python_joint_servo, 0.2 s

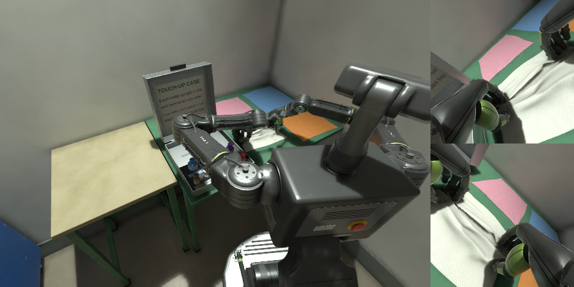R joints 78 32 -81 94 62 -60 31, 556 -57 815, 1 1 -100, 83 55 1, 35, tips 15 20 124, 21 69 125, 4 71 125, -12 67 122, -27 69 109. L joints 87 34 -95 115 47 -92 100, 484 112 814, 2 0 -100, -95 -30 -2, 21, tips 16 -33 122, 21 -69 125, 4 -70 125, -13 -67 121, -28 -69 110. Torso joints 293. Base. Camera -275 319 1497, 73 -6 -68, -9 -100 -1
right.servo_j([1.360, 0.565, -1.406, 1.636, 1.079, -1.052, 0.541])
right.gripper.move(0.035)
right.move_thumb(0.015, 0.020, 0.124)
right.move_index(0.021, 0.069, 0.125)
right.move_middle(0.004, 0.071, 0.125)
right.move_ring(-0.012, 0.067, 0.122)
right.move_little(-0.027, 0.069, 0.109)
left.servo_j([1.512, 0.594, -1.651, 2.012, 0.821, -1.603, 1.750])
left.gripper.move(0.021)
left.move_thumb(0.016, -0.033, 0.122)
left.move_index(0.021, -0.069, 0.125)
left.move_middle(0.004, -0.070, 0.125)
left.move_ring(-0.013, -0.067, 0.121)
left.move_little(-0.028, -0.069, 0.110)
torso.move(0.293)
base.move(0.000, 0.000, 0.000)

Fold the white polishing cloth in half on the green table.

right.servo_j([1.351, 0.567, -1.409, 1.635, 1.070, -1.041, 0.543])
right.gripper.move(0.016)
right.move_thumb(0.016, 0.034, 0.122)
right.move_index(0.021, 0.065, 0.124)
right.move_middle(0.004, 0.069, 0.124)
right.move_ring(-0.012, 0.066, 0.122)
right.move_little(-0.027, 0.068, 0.109)
left.servo_j([1.507, 0.594, -1.654, 2.010, 0.825, -1.599, 1.748])
left.gripper.move(0.022)
left.move_thumb(0.015, -0.031, 0.123)
left.move_index(0.021, -0.067, 0.124)
left.move_middle(0.004, -0.068, 0.125)
left.move_ring(-0.013, -0.065, 0.121)
left.move_little(-0.028, -0.066, 0.110)
